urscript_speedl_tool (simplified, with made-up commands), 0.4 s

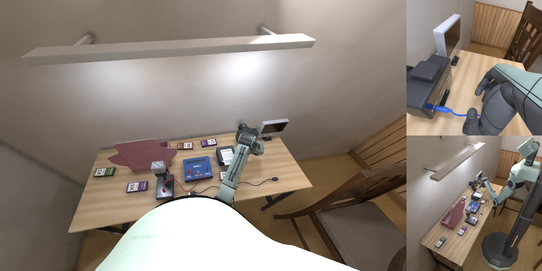R 304 747 507, -14 91 38, 99 16 -1, 19, tips 22 30 128, 23 83 131, 8 52 89, -13 49 79. Base. Camera 852, 0 77 64, 100 0 0

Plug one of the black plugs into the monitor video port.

speedl(in_tool([-0.104, 0.082, -0.015, -0.45, 0.14, 0.79]), a=5)
rq_move(210)
set_thumb([0.000, 0.000, 0.000])
set_index([0.000, 0.000, 0.000])
set_middle([0.000, 0.000, 0.000])
set_ring([0.000, 0.000, 0.000])
set_base([0.000, 0.000, 0.000])
